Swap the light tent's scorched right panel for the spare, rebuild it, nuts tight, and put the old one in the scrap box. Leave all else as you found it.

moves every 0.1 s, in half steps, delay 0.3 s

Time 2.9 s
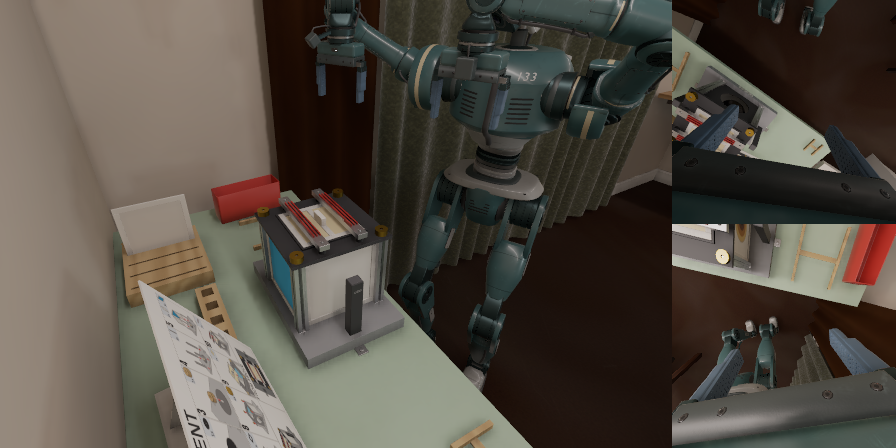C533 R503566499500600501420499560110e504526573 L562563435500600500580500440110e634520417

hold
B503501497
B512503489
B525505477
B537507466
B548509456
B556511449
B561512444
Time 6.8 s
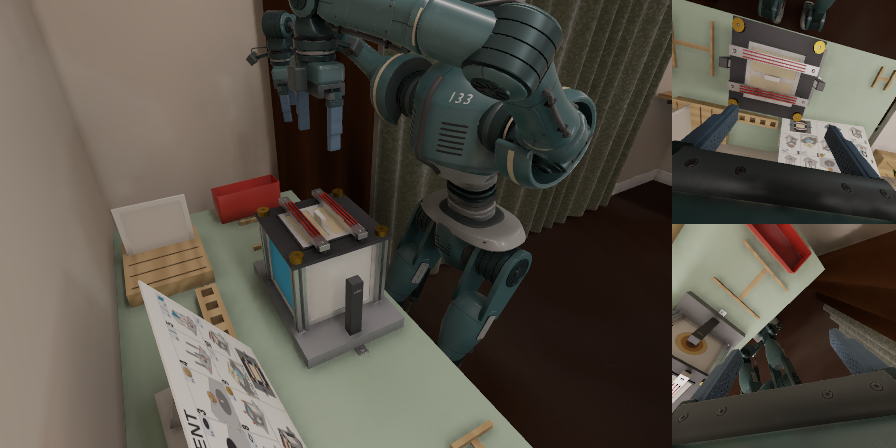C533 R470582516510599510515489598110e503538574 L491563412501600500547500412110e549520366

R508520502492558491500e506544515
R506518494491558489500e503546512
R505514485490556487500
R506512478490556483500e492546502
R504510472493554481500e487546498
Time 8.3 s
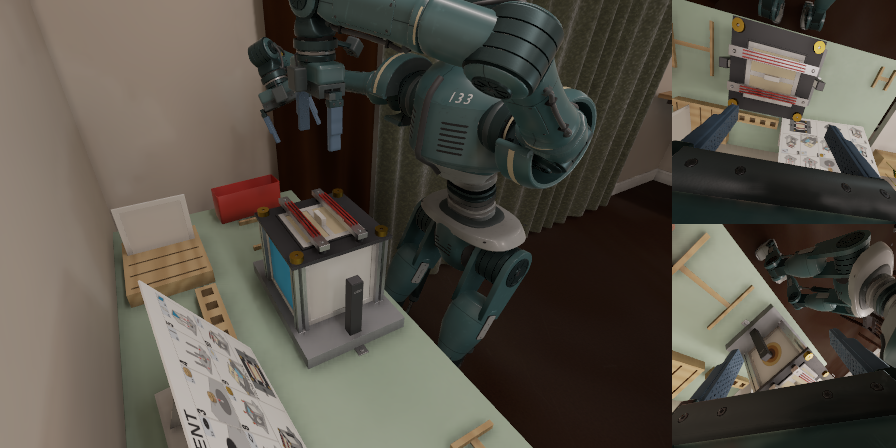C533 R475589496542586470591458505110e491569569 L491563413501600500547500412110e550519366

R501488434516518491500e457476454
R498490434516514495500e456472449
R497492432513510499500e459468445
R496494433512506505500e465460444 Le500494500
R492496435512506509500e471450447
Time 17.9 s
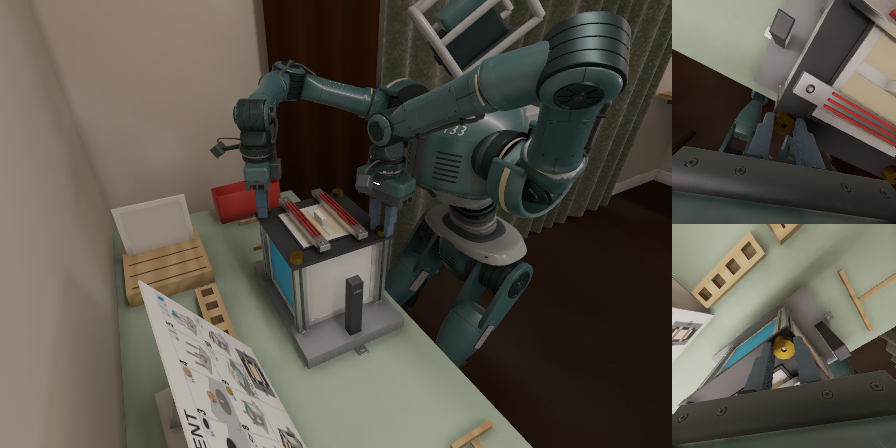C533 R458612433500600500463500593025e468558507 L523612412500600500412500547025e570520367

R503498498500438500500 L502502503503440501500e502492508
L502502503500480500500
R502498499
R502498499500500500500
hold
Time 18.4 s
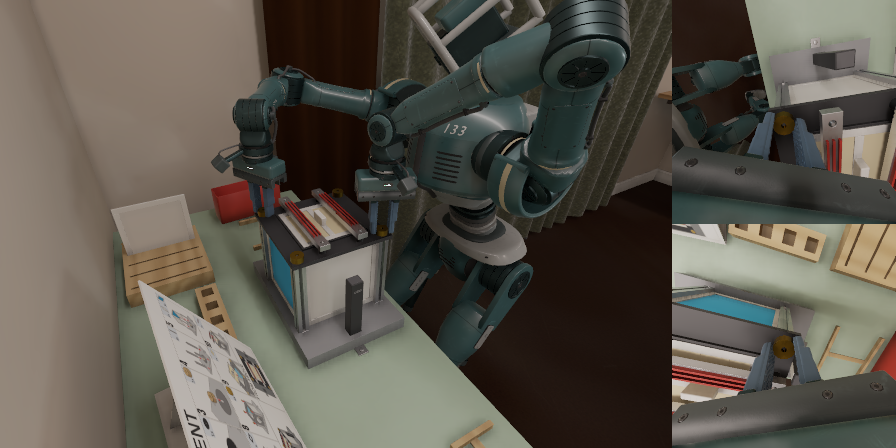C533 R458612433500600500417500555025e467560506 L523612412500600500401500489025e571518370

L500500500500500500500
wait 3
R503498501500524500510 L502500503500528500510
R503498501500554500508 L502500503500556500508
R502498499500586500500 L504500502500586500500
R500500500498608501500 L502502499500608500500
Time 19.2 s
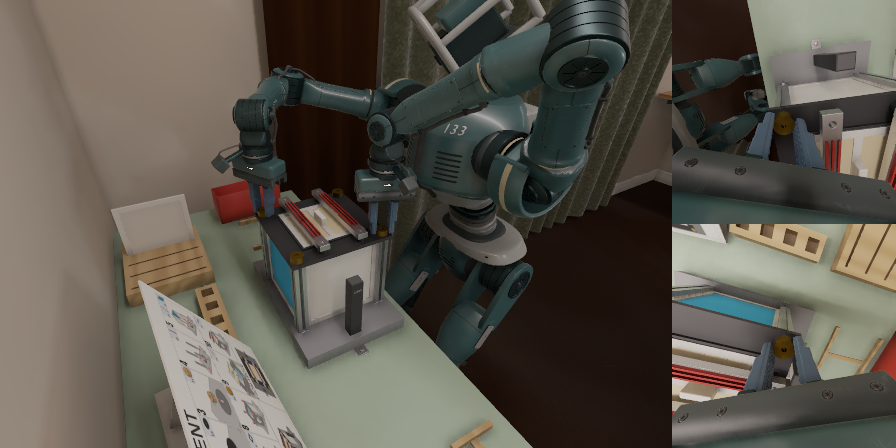C533 R458612433500600500420500560030e467560506 L523612412500600500400500495026e571518369

R500500500498618501500e504484500 L499502498500620500500
R501500502500622500500 L499500498500622500500
R500500500500622500500 L500498500500620500500e488534472
R500502500498622501500 L500500500500620500500
R498500501498620501500 L498500501498620501500
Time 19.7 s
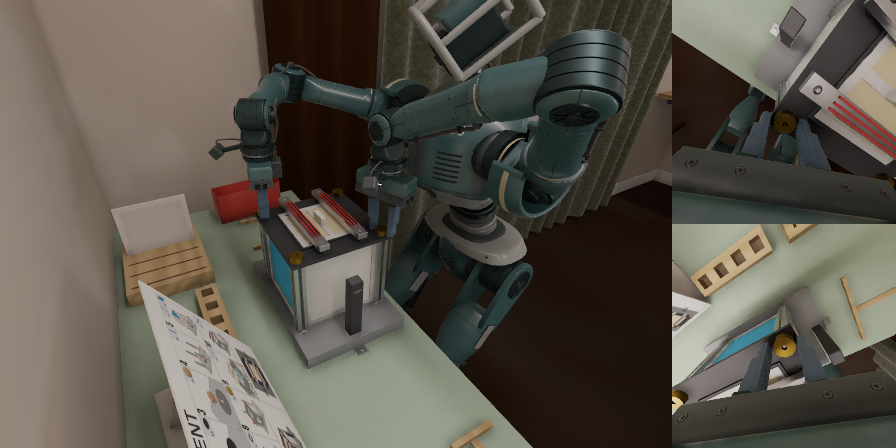C533 R459612433500600500515500599033e468557506 L523612413500600500449500586033e568529359

R498500501498622501500 L500502500498622501500e490534478
R500498500498622501500 L500500500500622500500
R501500502500622500500e508478498 L500500500500622500500
R500500500498622501500 L500500500500620500500
R500500500498620501500 L500500500498620501500e491528489
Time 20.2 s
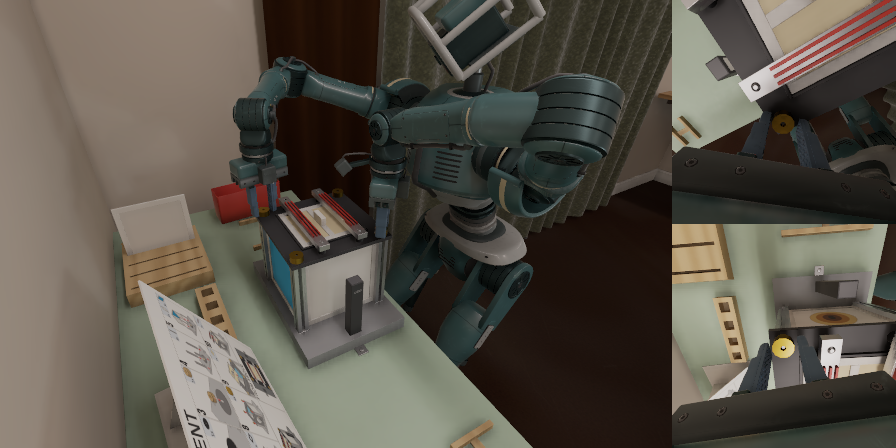C533 R459612433500600500595500530033e469554506 L523612413500600500555500584033e565538353

R500500500498622501500 L500500500497622499500
R500500500500622500500 L500500500499622498500e491526489
R500500500500622500500 L499500498499620498500
R500500500498622501500 L499500498500622500500
R498498501499620503500e513474495 L500502500500622500500e493526492
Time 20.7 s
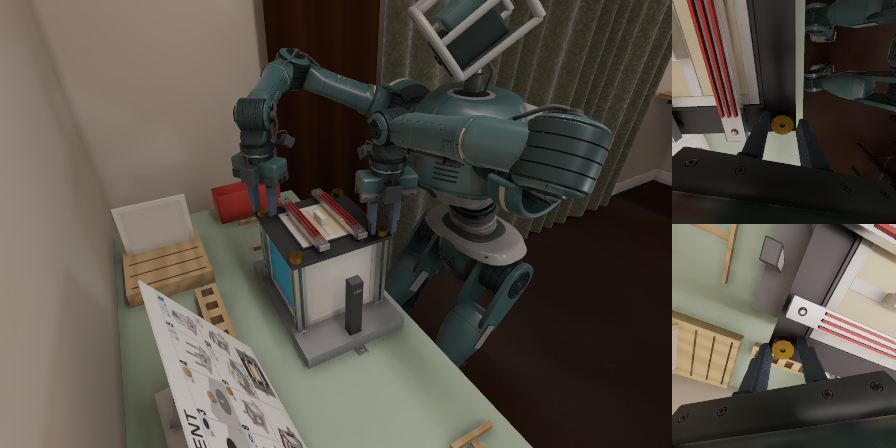C533 R459612433500600500577500436033e471549506 L523612413500600500600500499033e562546349

R500500500500620500500 L500502500500620500500
R500500500500622500500 L500500500498622501500
R500500500499622503500 L500500500498622501500e493522495
R500500500499622503500 L500500500497622499500
R501498502498618501500 L500500500497618499500
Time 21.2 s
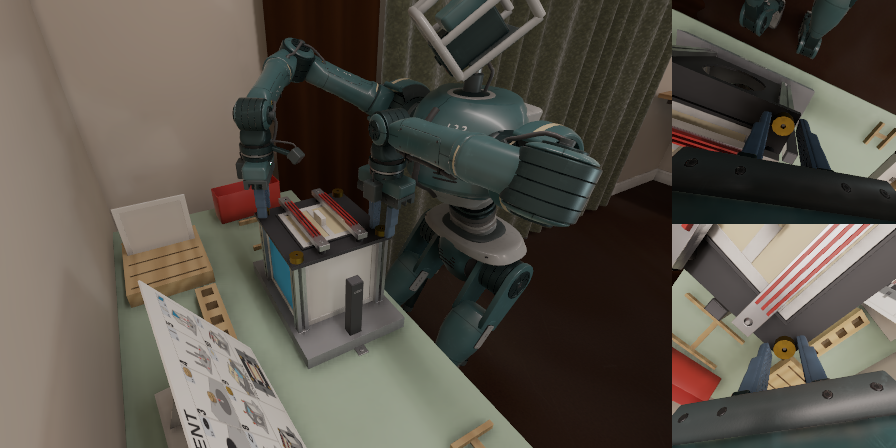C533 R459612433500600500466500406033e474543504 L523612413500600500533500406033e560554347

R500500500498596501500e516476491 L500500500500596500500e496518498
R500500500500562500487 L500500500500562500487
R500500500500488500500 L502500499500488500500
R500500500502418499500 L500500500500418500500
R501500502502384499500 L498500501502384499500e507474505
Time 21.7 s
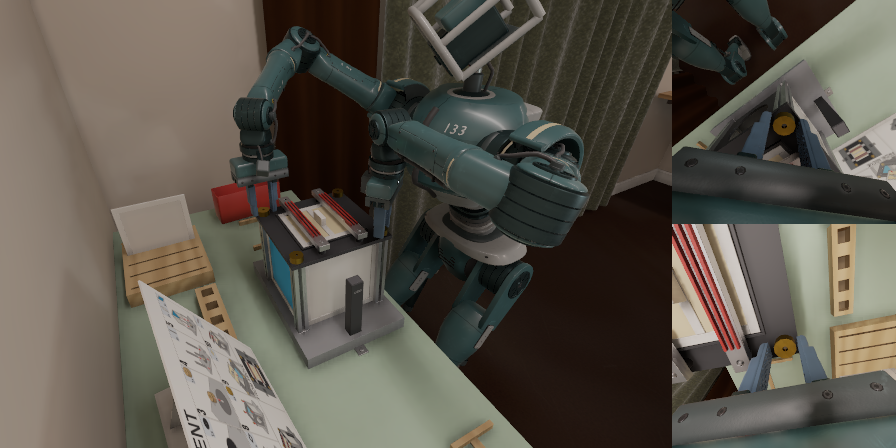C533 R459612433500600500409500459033e478537502 L523612413500600500455500411030e559558346

R503500501501378497500 L500500500502380499500
R502500499501376497494 L500500500500378500494
R502500499502378499500 L500500500500378500500e507476505
R502500499502378499500 L500500500501376502500
R502500499502378499500e490518503 L500500500501378502500e510470508
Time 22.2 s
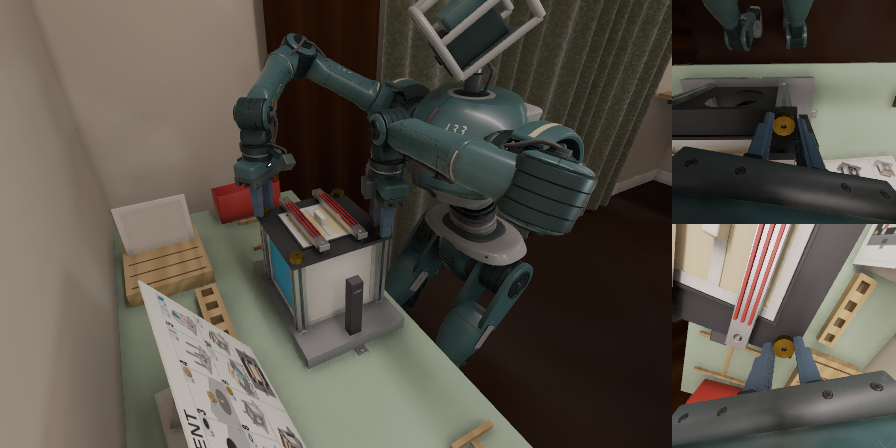C533 R458612433500600500478500402025e474543505 L523612413500600500545500411025e560553347

R500500500502378499500 L500500500501380502500
R501500502502378499500 L500500500501380502500e511470510
R500500500503378498500 L500500500500378500500
R500500500503380498500 L502500499500378500500
R502500499502378499500e494514501 L502500499501378502500e512468512
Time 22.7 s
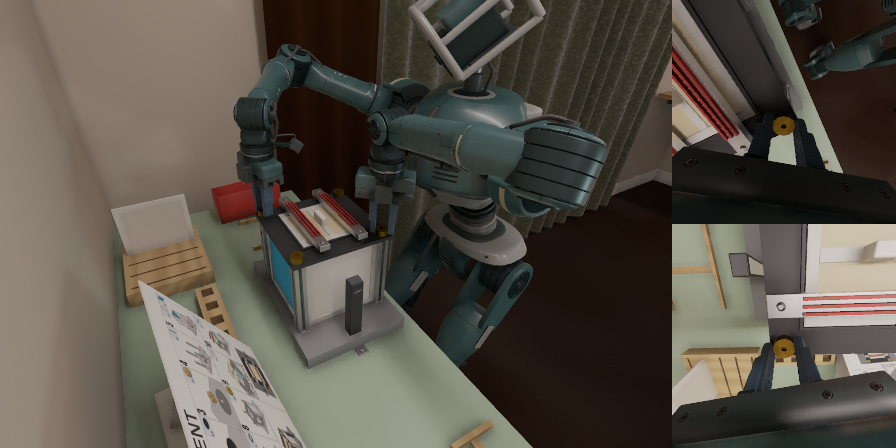C533 R459612433499600500579500438025e471549506 L523612413500600500600500502025e562546349

R502500499501378497500 L503500501501380502500
R502500499501378497500 L503500501500378500500e511464519
R502500499501378497500 L503500501502378499500
R502500499501378497500 L503500501502378499500
R502500499501378497500e497510502 L504500502502378499500e511462523
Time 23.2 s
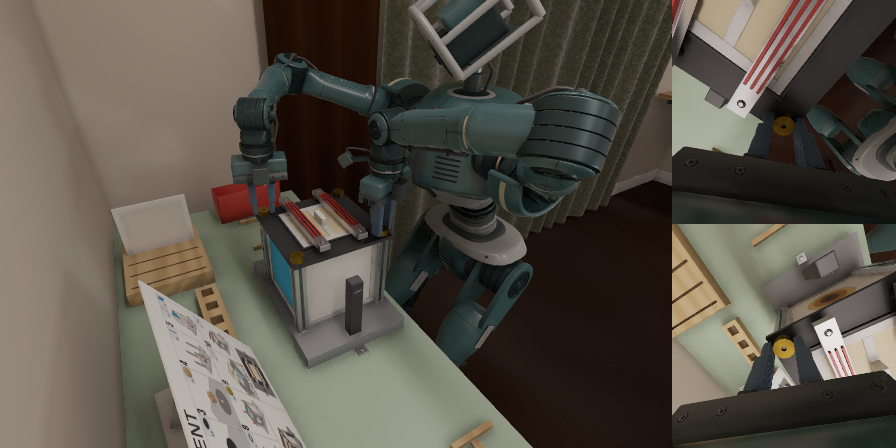C533 R458612433500600500585500553025e469553506 L523612413500600500532500595025e565537353

R502498499502380499500 L504500502502380499500
R502498499502378499500 L504502502502380499500
R502498499502378499500 L505502504502380499500e512462532
R503498501502378499500 L505502504502378499500
R503498501502380499500 L505502504502380499500
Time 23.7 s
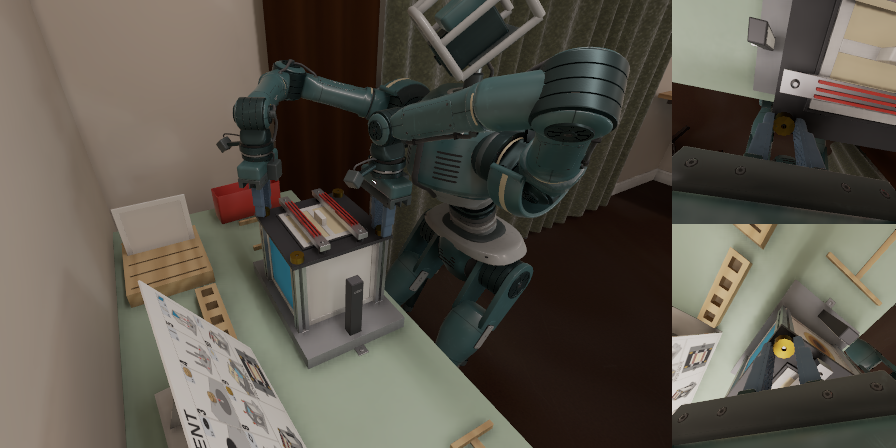C533 R458612433500600500489500599025e468557506 L523612412500600500429500570025e568528359

R502498499502386499500e499504498 L503502505502386499500
R502498499502428499500 L503502505502428499500
R503498501500472500500 L502502503500474500500
hold
hold
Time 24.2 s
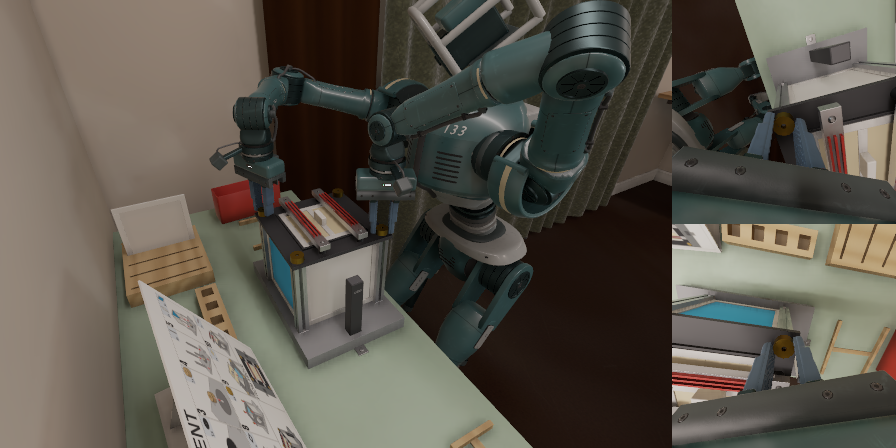C533 R458612433500600500418500557025e468560506 L523612412500600500400500491025e571519368

R502498499 L500500500500500500500
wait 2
L501500502
R502498499500504500510 L501500502500502500510
R502498499500522500508 L502500503500522500508
R502498499500546500500 L502502503500548500500
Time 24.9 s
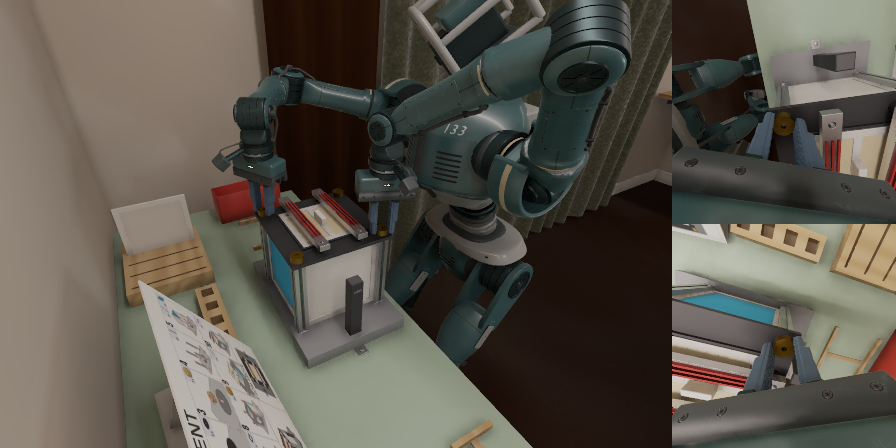C533 R458612433500600500416500555025e468560506 L523612412500600500401500489025e571519368

R500502500500578500500 L501502502500578500500
R498502501498604501500 L500500500500604500500
R498500501498616501500e504486502 L500500500500616500500
R501500502498620501500 L499500498500620500500
R500500500498620501500 L499500498500620500500e488536472
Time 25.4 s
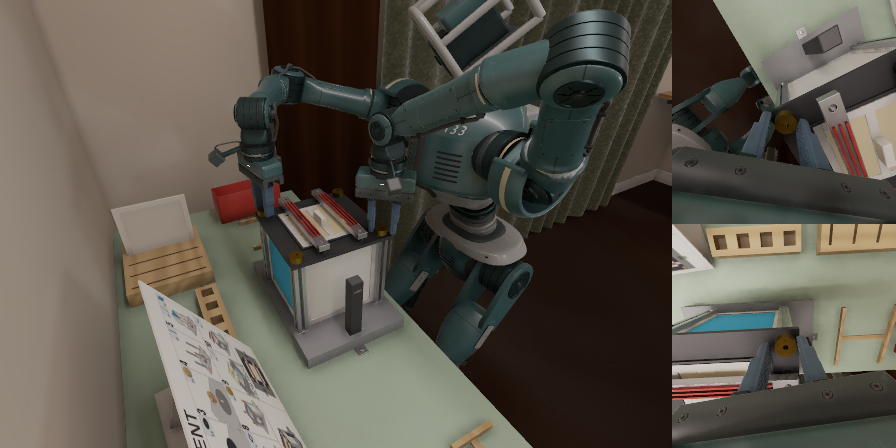C533 R459611433499600500466500594033e468559506 L523612413500600500414500552033e569524363

R500502500498622501500 L500500500500622500500
R500500500497624499500 L500500500500622500500
R500500500497622499500e506482499 L500502500498620501500
R498500501500620500500 L499500498498620501500e491530484
R501500502500620500500 L500500500500622500500
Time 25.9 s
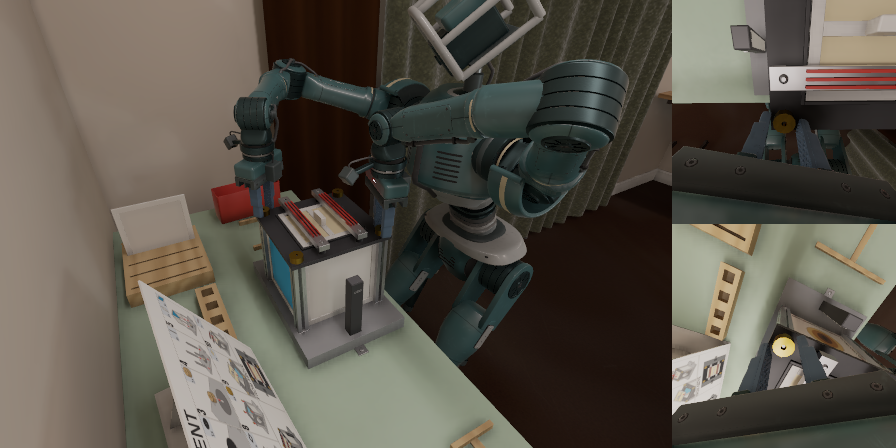C533 R459612433500600500570500572033e469555506 L523612413500600500508500600033e566535354

R500500500498622501500 L500500500500622500500
R500500500498620501500 L500502500500620500500e490530487
R500500500499622503500 L500500500497620499500
R500500500498622501500e509478495 L500500500497622499500
R500500500500622500500 L500500500500622500500
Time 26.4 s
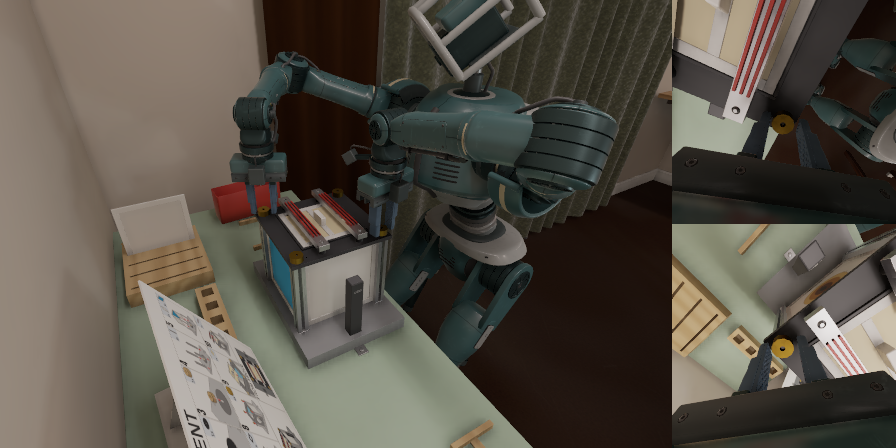C533 R459612433500600500595500469033e470551506 L523612413500600500593500536033e563544350

R500500500500622500500 L500500500500622500500e495524491
R500502500499620503500 L500500500500620500500
R499500503498620501500 L500500500497620499500
R500500500498622501500e513474495 L499502498497620499500e493524495
R500500500498622501500 L500502500500620500500
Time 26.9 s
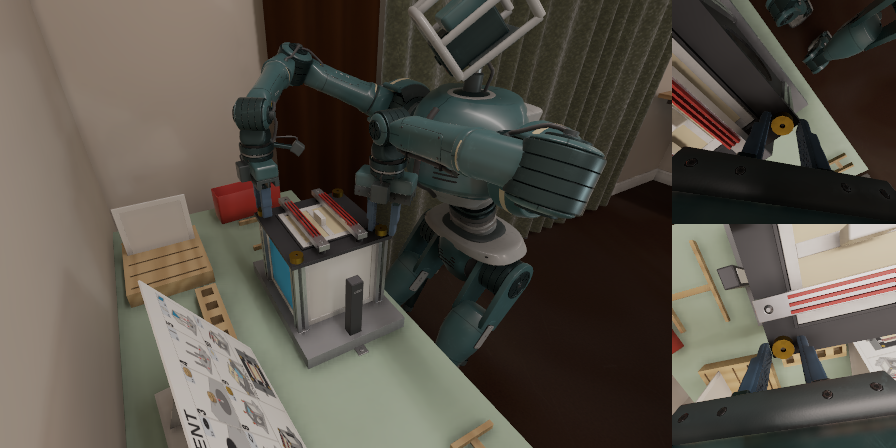C533 R459612433500600500525500403033e473545505 L523612413500600500580500441033e561551348

R500500500500620500500 L500500500500620500500
R500500500500618500500 L500500500500618500500e494520497
R500500500499600503500 L500500500497602499500
R501500502499574503487 L500500500498574501487
R500500500500504500500 L500500500500504500500
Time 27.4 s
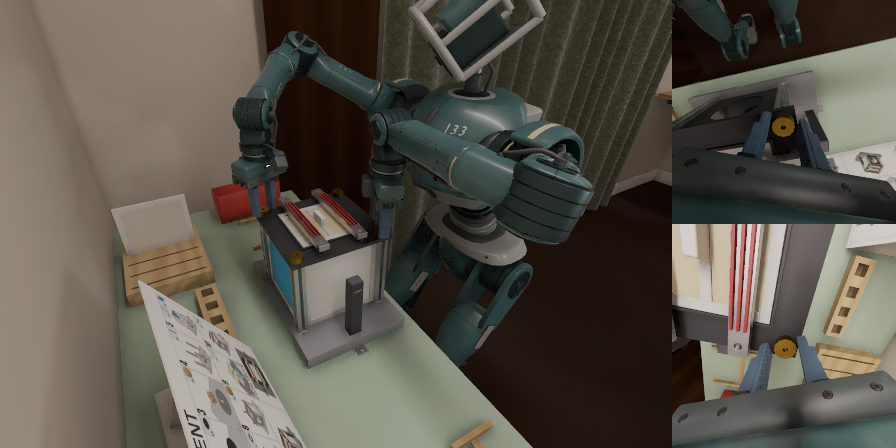C533 R458612433500600500418500443033e476539503 L523612413500600500473500404033e559558346

R500500500501430497500 L500500500502430499500e505484504
R500500500501388497500 L498500501500388500500
R500500500502378499500e488522507 L500500500500380500500
R502500499502376499494 L500500500502376499494
R502500499502378499500 L500500500503378501500e508474507
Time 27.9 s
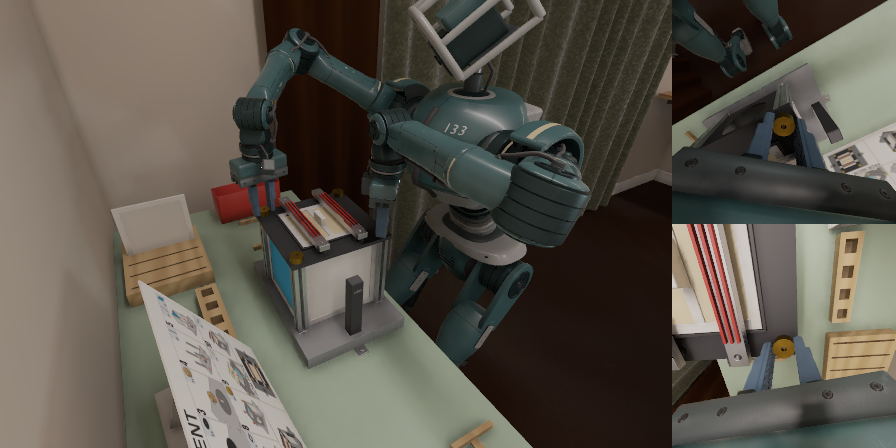C533 R458612433500600500444500417025e476540504 L523612413500600500509500400025e559556347

R501500502501380497500 L500500500501380502500
R501500502501380497500 L500500500501380502500
R502500499502380499500 L500500500500380500500e508472507
R502500499502378499500 L500500500501378502500
R502500499502376499500e494516501 L502500499501378502500e512470509
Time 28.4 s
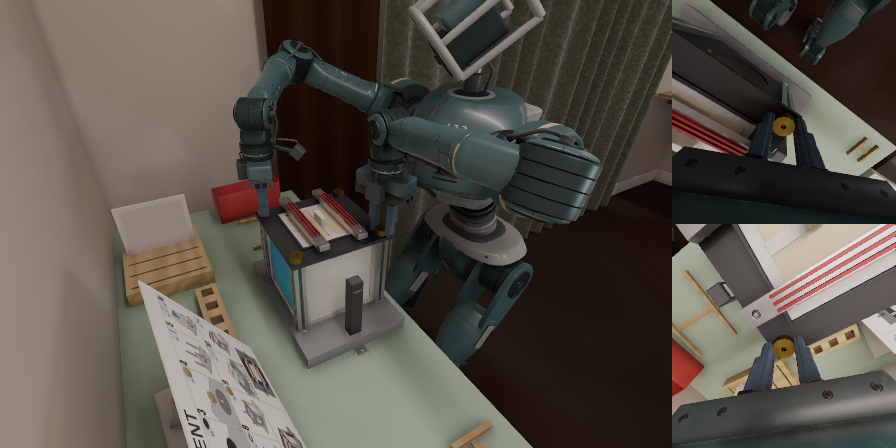C533 R458612433500600500540500408025e472547505 L523612413500600500589500455025e561550348

R500500500502380499500 L502500499502380499500
R500500500502380499500 L502500499502380499500e512468512
R500500500502378499500 L503500501500378500500
R500500500502378499500 L503500501500378500500
R500500500501378497500 L503500501500378500500e510468517
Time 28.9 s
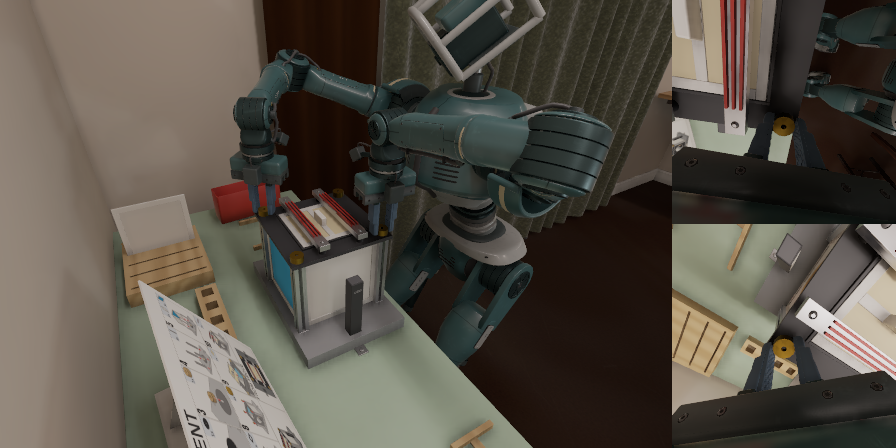C533 R459612433500600500600500496025e470551506 L523612413500600500580500560025e564542351

R500500500501380497500e496512500 L503500501502380499500
R502500499502378499500 L503500501502378499500
R502498499502378499500 L503500501502380499500e511464523
R502498499502378499500 L504500502502378499500
R502498499502378499500 L504500502502378499500
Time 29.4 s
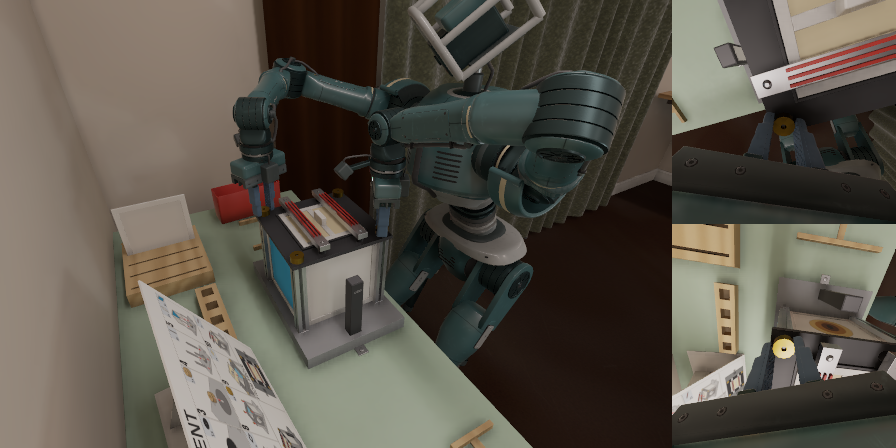C533 R458612433500600500538500593025e469556506 L523612412500600500470500595025e566533355

R502498499502378499500 L504500502502380499500e513462534
R502498499502380499500e499506498 L502502503502380499500
R503498501502382499500 L502502503502382499500
R503498501502420499500 L502502503500420500500
R502498499502464499500 L502502503500466500500
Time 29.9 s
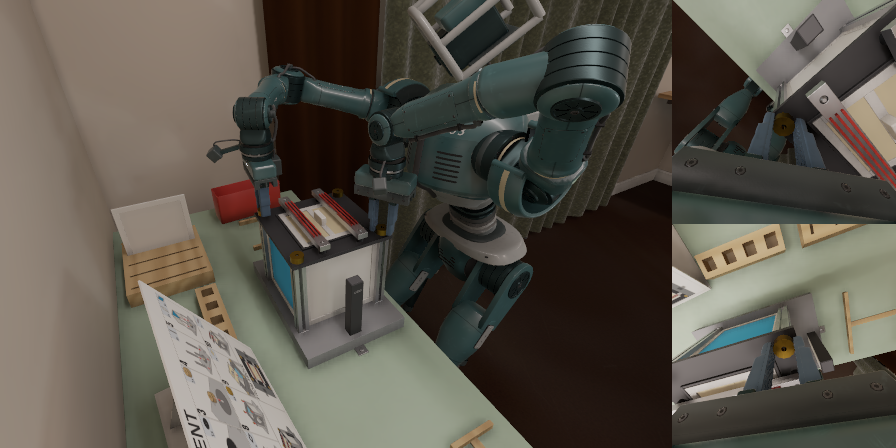C533 R458612433500600500434500575025e468559506 L523612412500600500401500515025e570523364

hold
hold
L500500500500500500500
hold
hold
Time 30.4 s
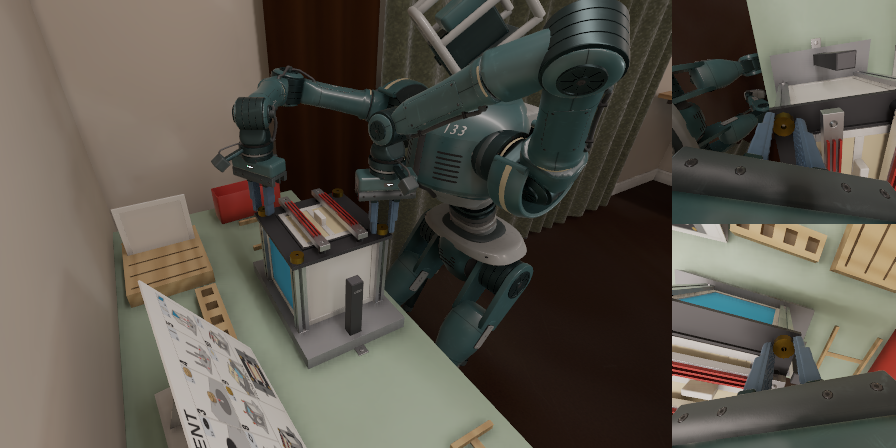C533 R458612433500600501416500555025e467560506 L523612412500600500401500489025e571519368

hold
R502498499498504501510 L501500502500506500510
R502498499498526501508 L501500502500526500508
R502498499500552500500 L503502501500552500500
R502498499500584500500 L502502499500584500500
R500500500498608501500 L500500500500608500500
R498502501498618501500e504486502 L498500501500618500500
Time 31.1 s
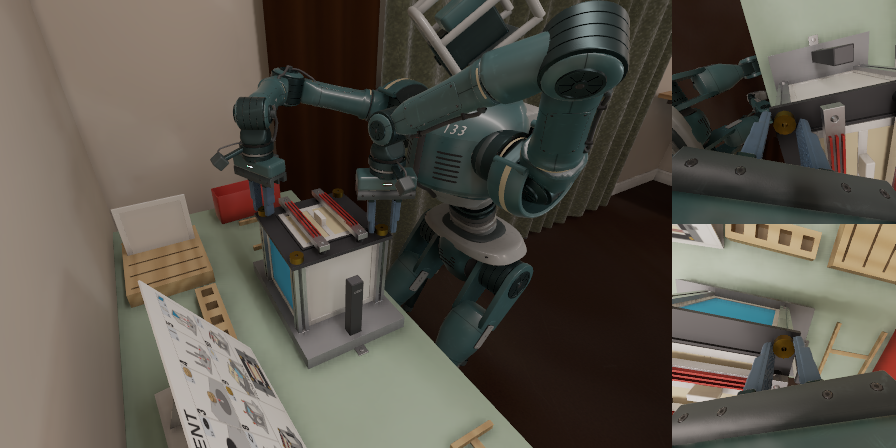C533 R459611432500600500434500575033e468560506 L523612413500600500401500516033e570521366

R499502503498622501500 L499500498500622500500
R501500502500622500500 L501500497500622500500e490534476
R500500500500620500500 L500500500500620500500
R500502500498620501500 L498500501498620501500
R500500500498620501500e505482501 L500500500498620501500
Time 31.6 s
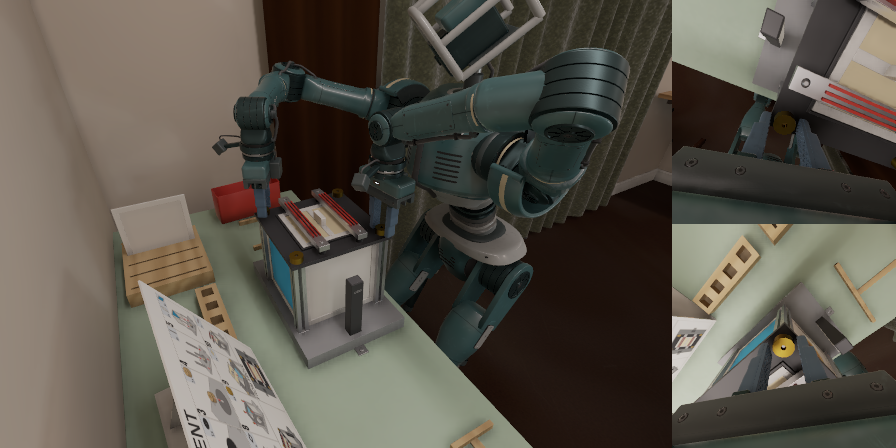C533 R459611433500600500526500597033e468557506 L523612412500600500459500591033e567532356

R498500501498622501500 L502500499500622500500
R500500500498624501500 L500500500500622500500e491530484
R500502500498622501500 L497500499500620500500
R500500500498620501500 L500500500498620501500
R500500500500620500500e510478497 L500500500498620501500e491528489
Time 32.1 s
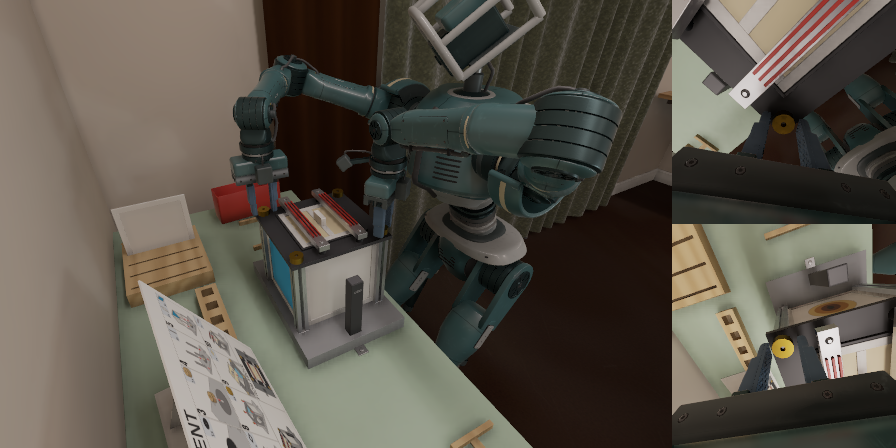C533 R459612433500600500598500520033e470553506 L523612413500600500563500577033e564541351

R500500500500620500500 L500500500499620498500
R500500500498624501500 L500500500499622498500
R500500500498620501500 L500500500500620500500e493524492
R500500500499622503500 L500500500498622501500
R500500500501622502500 L500500500498622501500
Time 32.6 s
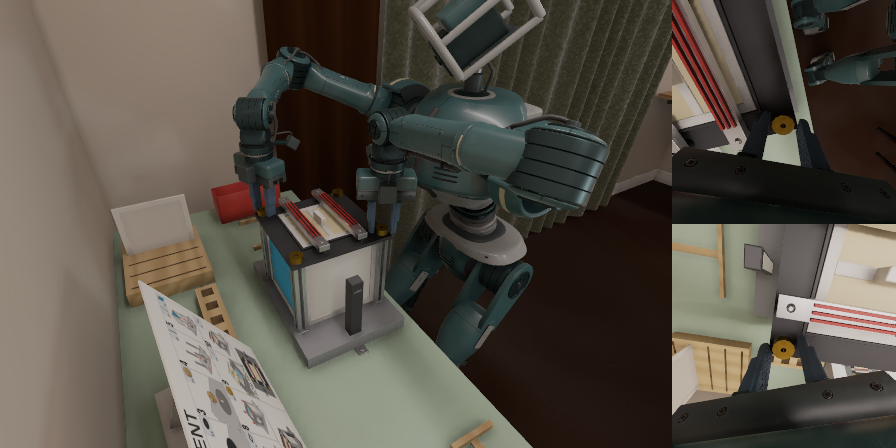C533 R459612433500600500561500421033e472548505 L523612413500600500597500477033e561549348

R499500503500620500500e513476495 L499500498499620498500e493524495
R498500501498622501500 L500500500499622498500
R500500500498622501500 L500500500500622500500
R500500500498618501500 L500500500498618501500e494520497
R500500500500598500500 L499500498498596501500
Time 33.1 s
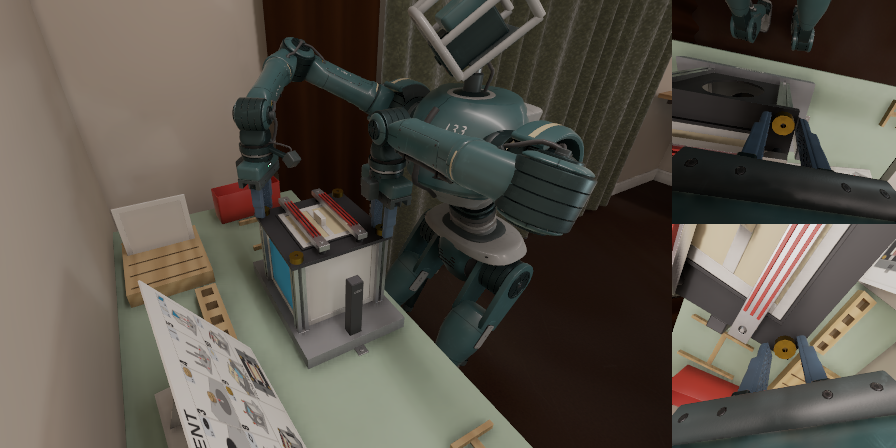C533 R459612433500600500455500410033e475542504 L523612413500600500522500403033e559555347

R500500500500560500487 L500500500500562500487
R500500500500488500500 L500500500500490500500
R500500500500418500500 L500500500500418500500e505480504
R503500501502386499500 L501500502500384500500
R502500499502378499500e488520507 L500500500502378499500
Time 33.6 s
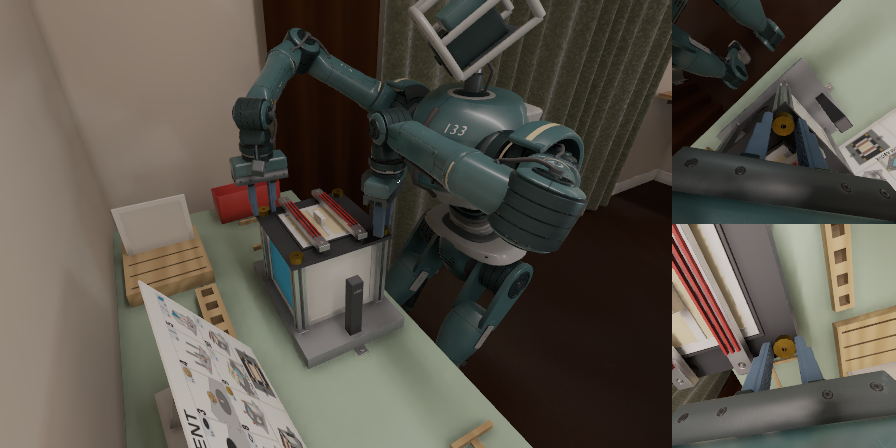C533 R458612433500600500412500453026e476539503 L523612413500600500462500408026e558559346

R502500499502378499494 L500500500503380501494
R502500499501378497500 L500500500501378502500e510472506
R502500499501378497500 L500500500500378500500
R502500499502378499500 L500500500502378499500
R502500499502378499500e491516505 L500500500503378501500e510472506
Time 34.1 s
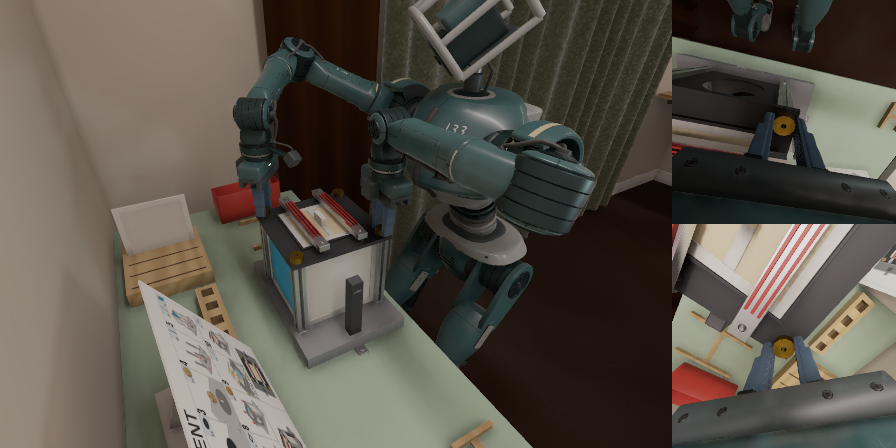C533 R458612433500600500501500400025e473545505 L523612413500600500564500423025e560552347

R502500499502380499500 L502500499501380502500
R502500499501378497500 L502500499500380500500
R500500500501378497500 L502500499500378500500e512470512
R500500500501380497500e495514503 L503500501500380500500
R501498502502378499500 L503500501500378500500
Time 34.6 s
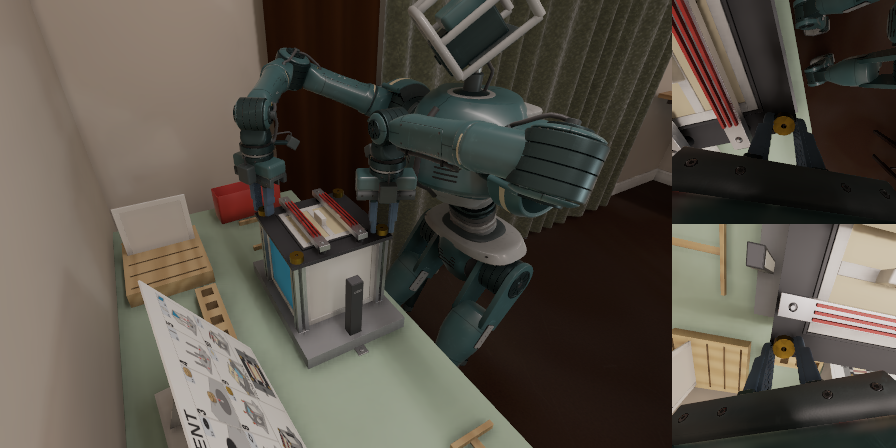C533 R459612433500600500591500458025e470551506 L523612413500600500597500524025e562546349

R502498499502378499500 L503500501500378500500
R502498499501378497500 L503500501500378500500e512468516
R500498500501380497500 L503500501500380500500
R500498500502378499500e497512502 L503500501502378499500e511464523
R500498500502378499500 L503500501502380499500
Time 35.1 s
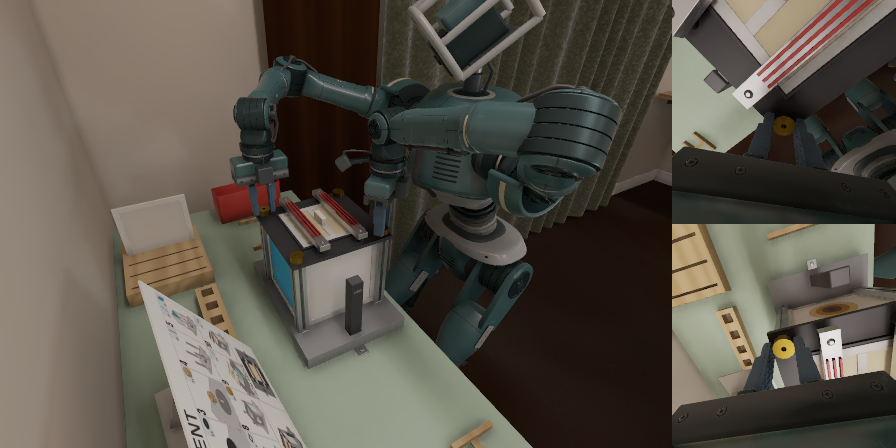C533 R459612433500600500578500562025e469555506 L523612413500600500521500598025e565537353

R502498499502378499500 L503500501500378500500
R502498499502378499500 L501500502500378500500e511462531
R502498499502378499500 L501502502502378499500
R502498499502378499500e498508501 L501502502502380499500
R502498499502388499500 L501502502500388500500
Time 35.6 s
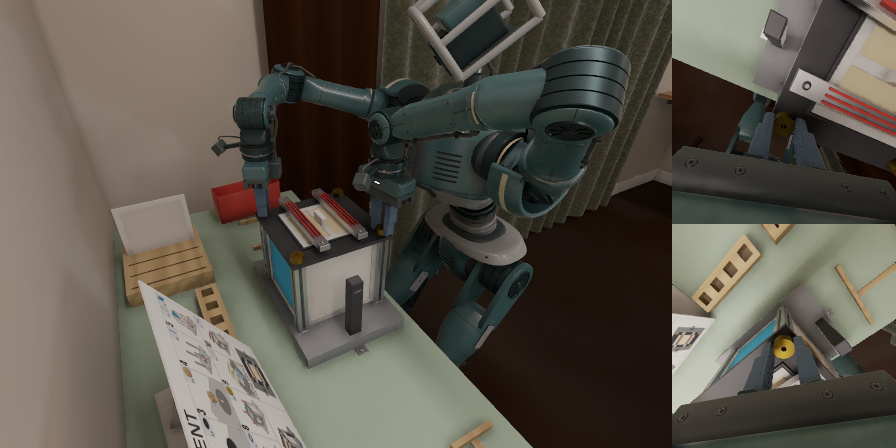C533 R458612433500600500478500598025e468559506 L523612412500600500421500561025e568527360

R502498499500428500500 L501502502500428500500
R502498499500472500500 L501502502500472500500
hold
hold
L500500500500500500500
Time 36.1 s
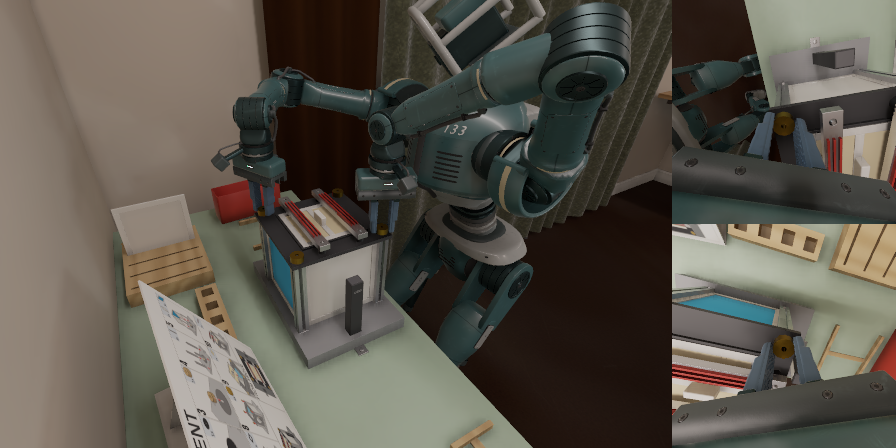C533 R458612433500600500417500555025e467561506 L523612412500600500401500489025e571520367

hold
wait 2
R502498499500524500510 L501500502500528500510
R502498499500554500507 L501502502500556500507
R502500499500586500500 L503502501500586500500
R500502500498608501500 L500500500500608500500
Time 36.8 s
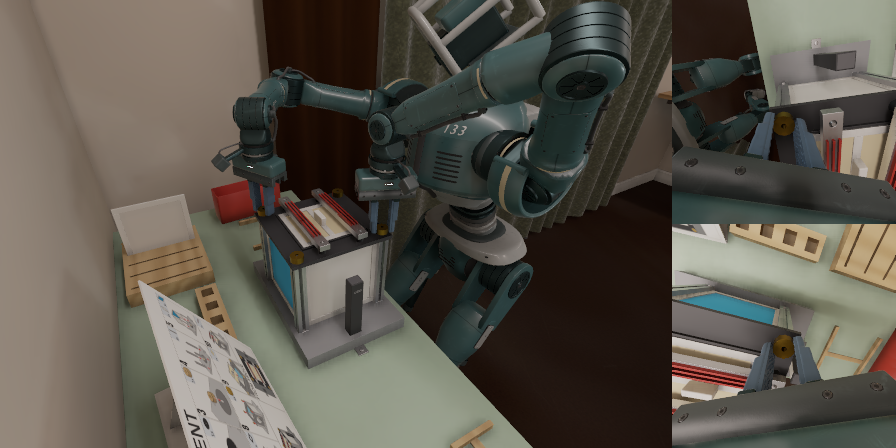C533 R458611433500600500420500560030e467561506 L523612413500600500400500496028e570521366

R498500501498618501500 L499500498500618500500
R499500503498620501500e504484502 L499500498500620500500e488536472
R500500500498622501500 L500500500498622501500
R500500500498622501500 L500500500498620501500
R500500500498622501500 L500500500500620500500
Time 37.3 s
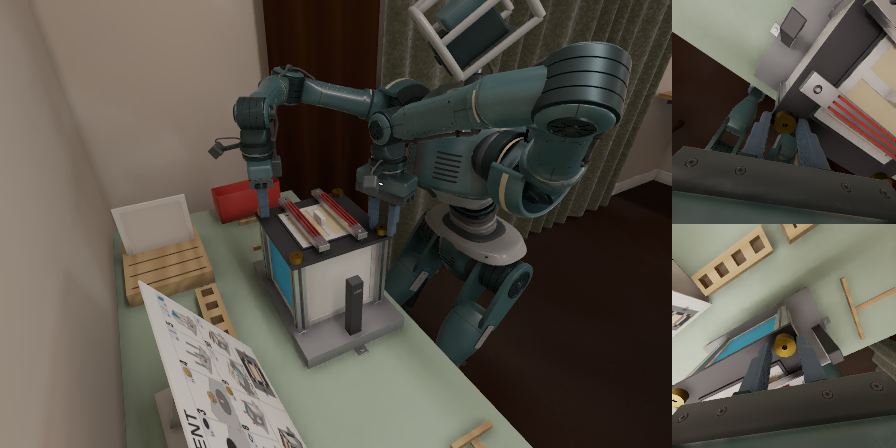C533 R458611433500600500503500600032e468559506 L523612413500600500439500579032e567531357

R500500500498620501500e506482499 L499500498500620500500e490532483
R500500500500620500500 L500500500498622501500
R500500500498620501500 L500500500497620499500
R500502500498620501500 L500502500499620498500e490530487
R501500502498620501500 L500502500500620500500
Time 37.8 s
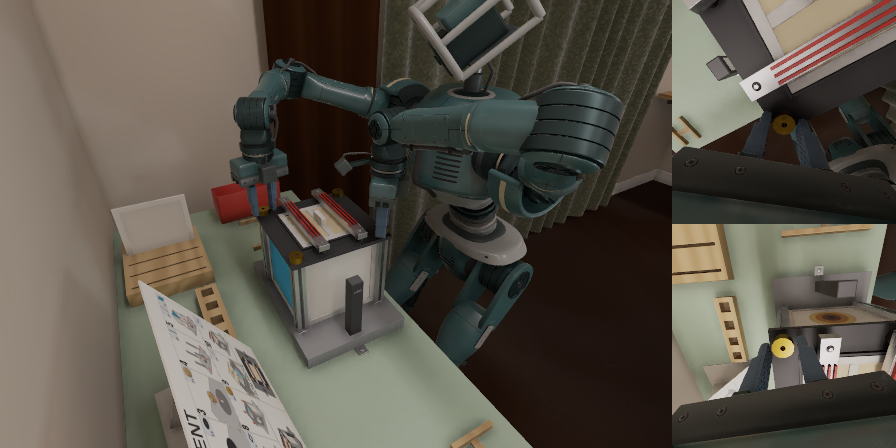C533 R459611433500600500595500530032e469555506 L523612413500600500555500583032e564540352

R500498500498622501500e508478498 L500500500500620500500
R500500500498622501500 L500500500500620500500
R498500501498622501500 L500500500500622500500e492524493
R500500500500620500500 L500500500498622501500
R500500500500620500500 L500500500497622499500
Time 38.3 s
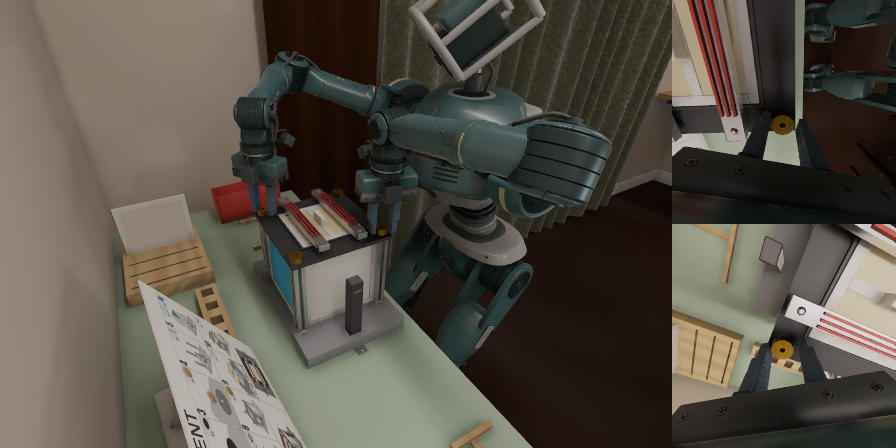C533 R459611433500600500569500428032e471550506 L523612413500600500599500488032e562548348

R500500500498622501500e511478496 L500500500499620498500e491526496
R498500501499622503500 L499500498500620500500
R501500502498622501500 L500500500500622500500e494522494
R500500500498620501500 L500502500498622501500
R500500500498616501500 L498502501498616501500
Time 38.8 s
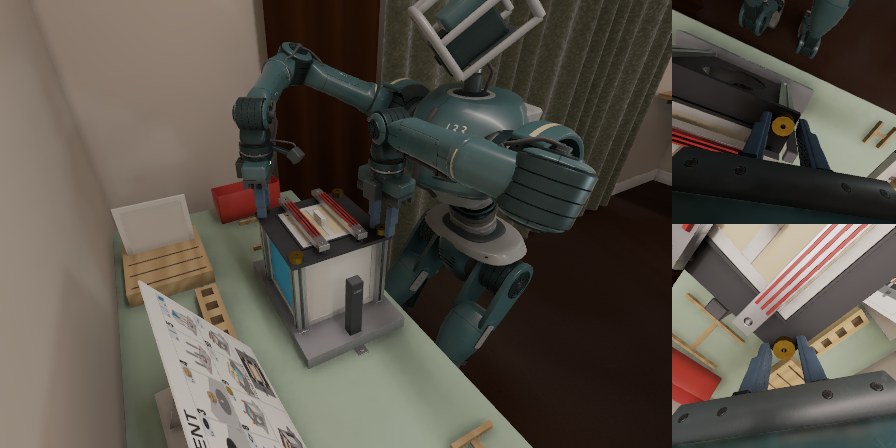C533 R459611433500600500465500406032e473545505 L523612413500600500533500405032e560555347

R500500500500596500500 L500500500499596498500
R500500500500562500483 L500500500499562498483e497506499
R500500500500490500500 L500500500500488500500
R502500499502418499500 L500500500500418500500
R502500499502384499500e490518506 L500498500500386500500e506476503
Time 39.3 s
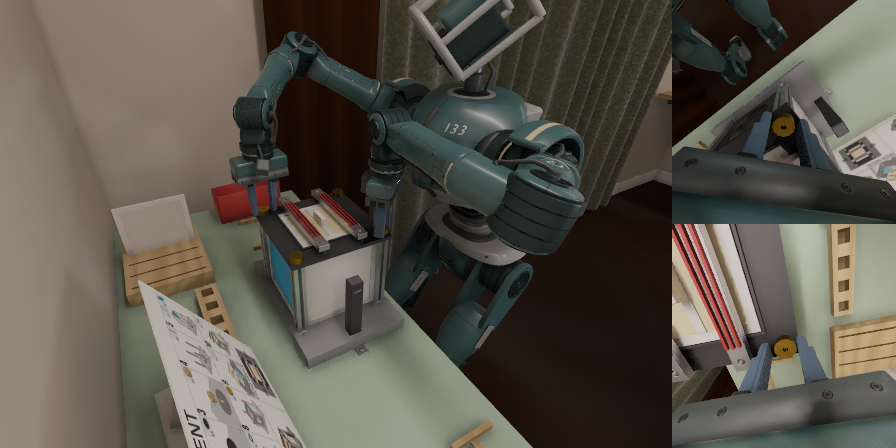C533 R458611433500600500408500460027e476540504 L523612413501600500455501411029e558560346

R503500501501378497500 L500498500501378502500
R501500502501380497500 L500498500501378502500
R500498500502378499500 L500498500500378500500e507472508
R502498499502378499500 L500498500500380500500
R503498501502378499500 L500498500501378502500e510470506
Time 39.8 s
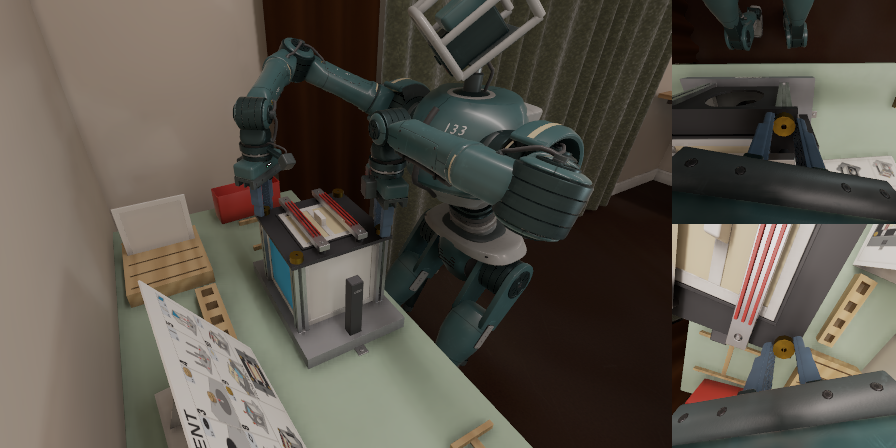C533 R458611433500600500479500402025e473545505 L523612413500600500546500411025e560555347

R502498499502380499500 L500498500501380502500
R502498499502378499500 L501498502501378502500e510472508
R500498500502378499500e496514500 L501498502503378501500
R500498500502378499500 L500500500503378501500
R502498499502378499500 L502500499501380502500e512468512
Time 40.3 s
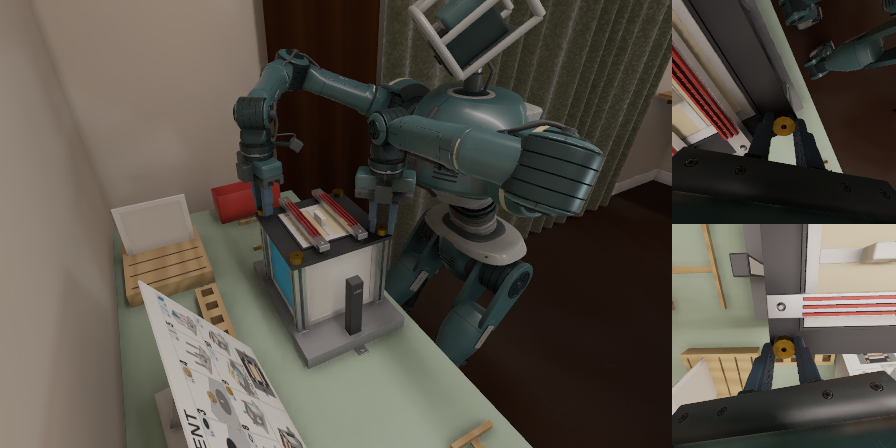C533 R458611433500600500578500438025e470551506 L523612413500600499600500502025e562547349

R502498499502378499500 L503500501500380500500
R503498501502380499500 L503500501500380500500
R502498499502380499500 L503500501500378500500e510466517
R502498499502380499500 L503500501500380500500
R502498499502376499500e498508497 L501500502502378499500
